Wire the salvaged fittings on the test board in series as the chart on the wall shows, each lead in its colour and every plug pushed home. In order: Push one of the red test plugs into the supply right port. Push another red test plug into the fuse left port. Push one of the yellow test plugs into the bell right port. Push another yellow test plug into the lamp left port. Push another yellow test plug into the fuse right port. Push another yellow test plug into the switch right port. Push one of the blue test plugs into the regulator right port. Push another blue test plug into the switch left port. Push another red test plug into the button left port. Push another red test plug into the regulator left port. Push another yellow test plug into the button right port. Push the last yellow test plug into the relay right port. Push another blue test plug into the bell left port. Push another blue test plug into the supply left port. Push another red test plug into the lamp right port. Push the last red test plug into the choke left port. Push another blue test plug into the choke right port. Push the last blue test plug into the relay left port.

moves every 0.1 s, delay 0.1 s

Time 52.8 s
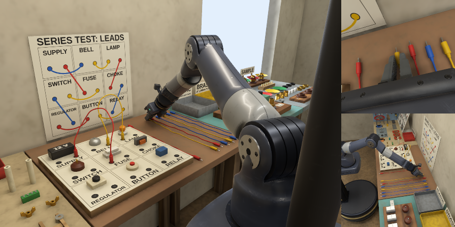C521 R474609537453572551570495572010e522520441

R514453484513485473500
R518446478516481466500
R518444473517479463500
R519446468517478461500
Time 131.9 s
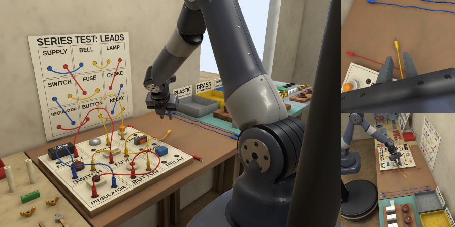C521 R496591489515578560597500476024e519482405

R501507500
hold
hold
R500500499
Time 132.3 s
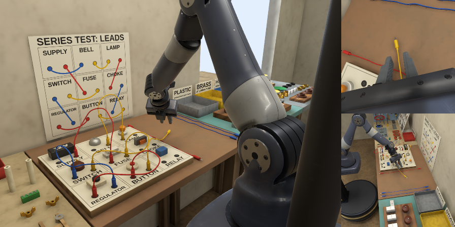C521 R496595489515578561597499478024e517484408

R500501500
R501504504501500500500
R502508509503501500500
R502514515504502499500
R502520520505502499500
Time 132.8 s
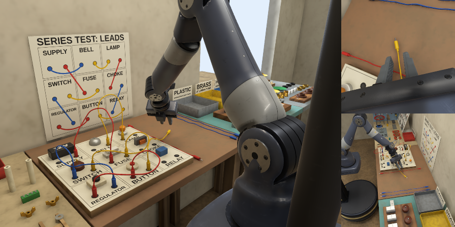C521 R496597491515576563597499477024e516486410

R503525523505502499500
R503526522505502499500
R503522518
R503516512502500500500
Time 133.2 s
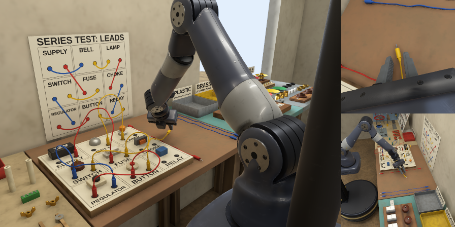C521 R497607501519572567597499474024e512496419

R503509507
R502504504
R501501501
hold
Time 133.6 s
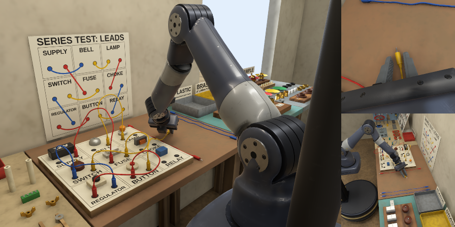C521 R498612505519571568597499474024e511501423

R500499499500500500476
hold
hold
hold
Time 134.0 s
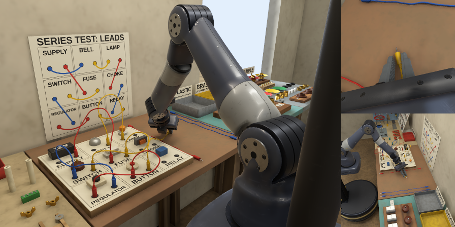C521 R498612505519571568597499474012e511501423

hold
hold
R502496497
R504491494499501501500
R508485488496503502500
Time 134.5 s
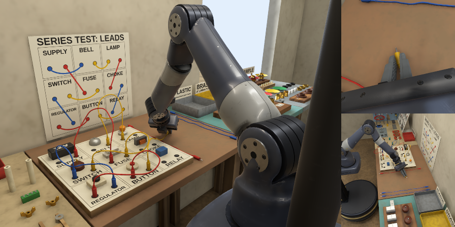C521 R498612504519571568596499474010e511500423

R514480481493505503500
R520477471490508505500
R524476463486510506500
R525478456482512507500
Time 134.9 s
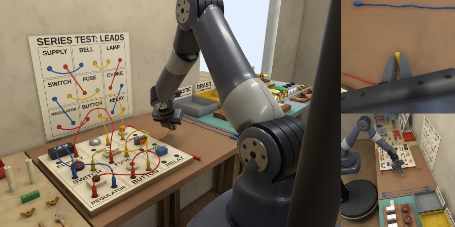C521 R503604496520578560594501466010e517491416

R523483451478513508500
R517490448473512509500
R510495446468511511500
R501500446464509515500
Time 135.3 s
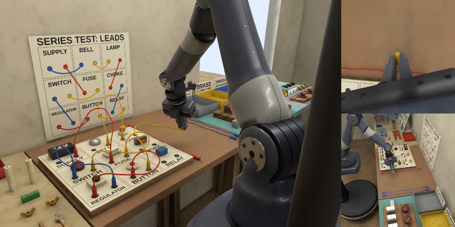C521 R512597476518594529586499450010e527480406

R493503450462507519500
R488504456461505523500
R486504463463504525500
R487504474469503525500
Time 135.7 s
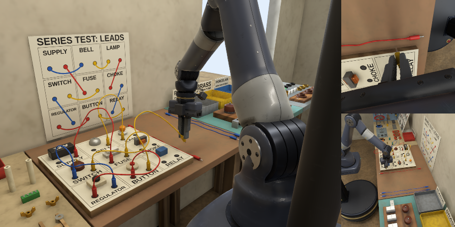C521 R510597454492597476581493442010e533481411

R490504483476503521500
R493503489483503515500
R496502494490502510500
R499501497495500505500
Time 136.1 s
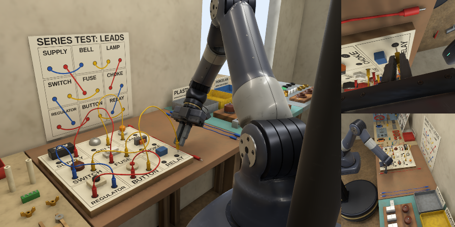C521 R505599446463575445580497441010e537491424

hold
R500500499
hold
hold
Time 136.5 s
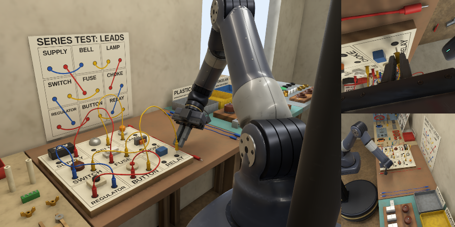C521 R505599445459570442581498441010e537493426

hold
R501502500501500501500
R501505499501500502500
R501506499
R500505499
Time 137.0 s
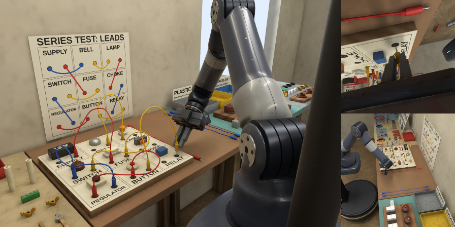C521 R505601445458570442580499441010e537493426

R500504499
R500505499
R500507499
R500509499
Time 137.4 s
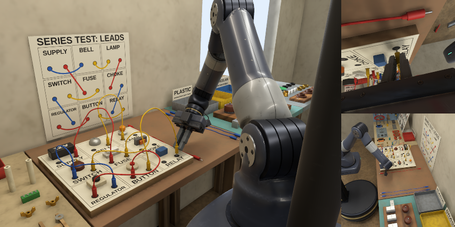C521 R505603445458570443580500441010e537494428

R500509499
R500509499
hold
hold
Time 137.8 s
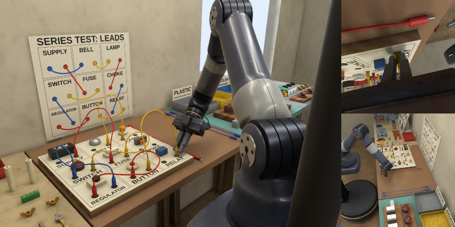C521 R505605445458570442581500441010e537496429

R500501499
R500498499
R500497499
hold
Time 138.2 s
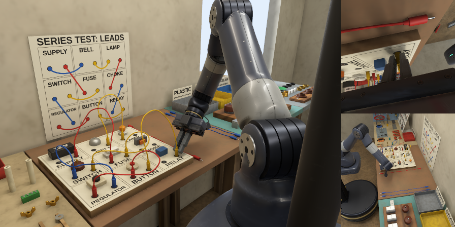C521 R505605445458570443580499441010e537496429

hold
R501499499
R501501499500501501514
hold
hold
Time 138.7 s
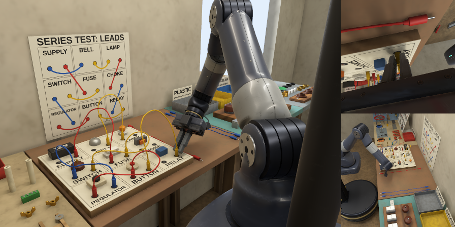C521 R505605445458570443580500440012e537496429

hold
R500499500
R502494502
R505488506
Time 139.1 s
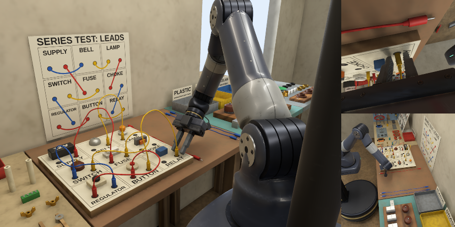C521 R505605445457570443580500440024e537496429

R510480514
R514474522
R519467529499501499500
R522463532498504497500
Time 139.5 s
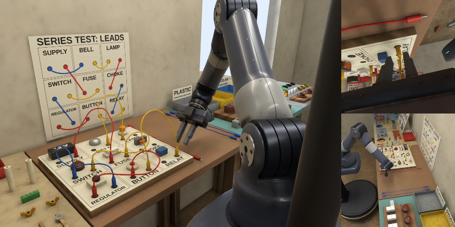C521 R509597451457570443580500440024e540494427

R520467531495511493500
R515475529491518488500
R507487527488526482500
R501497526485532479500
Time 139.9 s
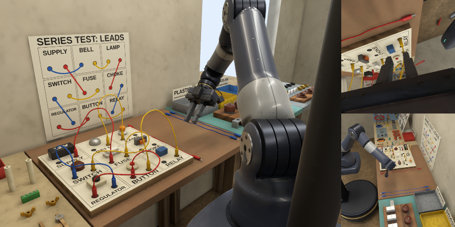C521 R517584465456571445569487429024e545494428

R496503527484536478500
R494507530484539477500
R493508532484541477500
R494508533484542479500
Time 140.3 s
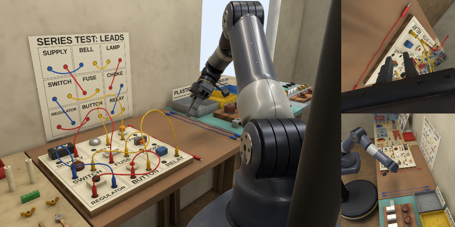C521 R517584478453574452515453413024e546499432

R493508534485543481500
R493509535485543483500
R492509535485543485500
R492509536485545486500
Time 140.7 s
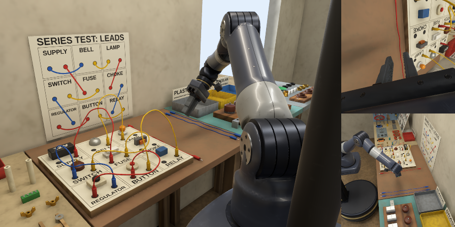C521 R514588493448578465449439439024e546505437

R492508537485546489500
R493509537485546491500
R493509537485546494500
R493508537485546496500
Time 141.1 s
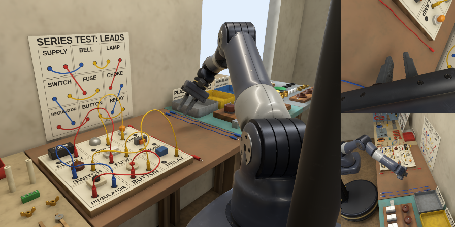C521 R511593510445582483417445502024e545512441

R493508537485547499500
R493509537486547501500
R494508537486547503500
R495507537486547506500
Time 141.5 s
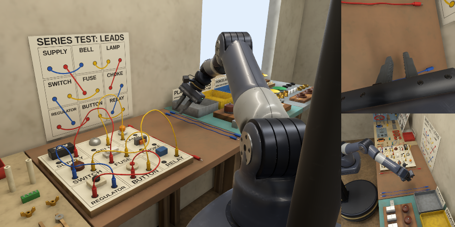C521 R508597526443582504441455567024e544519444

R495507536486546509500
R495507534487546511500
R495507532487546513500
R495506530488544515500
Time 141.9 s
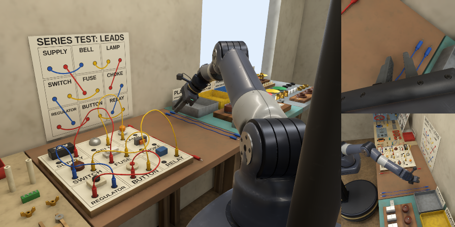C521 R506601542444578527504470595024e543525447

R497506525489539515500
R498504519491532514500
R499502512494523511500
R500501506497515507500
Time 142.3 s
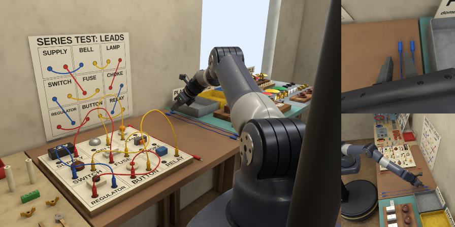C521 R505603554449573546561493579024e541529448

R500500502498507503500
R500499500500502501500
hold
R500499499500500500500
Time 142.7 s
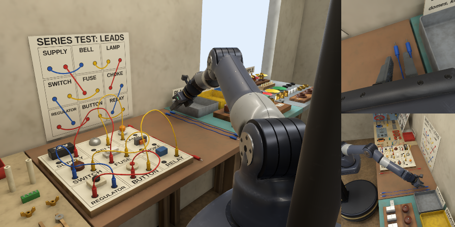C521 R504604556451571551572500570024e540529448

R500498499
hold
R499500499
R492507504500504500500
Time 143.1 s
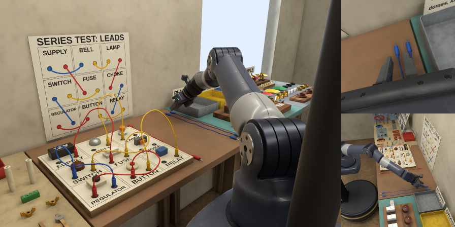C521 R504604556451571551572500570024e540529448

R484514508500507500500
R484517509500507500500
R490514509501507500500
R495510506
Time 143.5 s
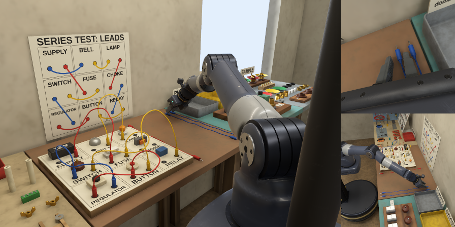C521 R499609559455571554577500564024e536535449

R497506503
hold
hold
hold
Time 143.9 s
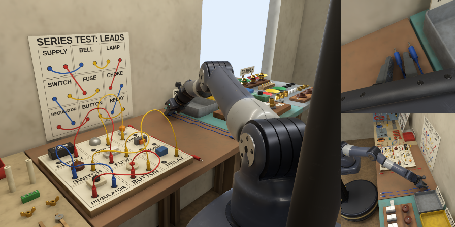C521 R498613561457571556579500561024e534540450

R500499499500501500476
hold
hold
hold
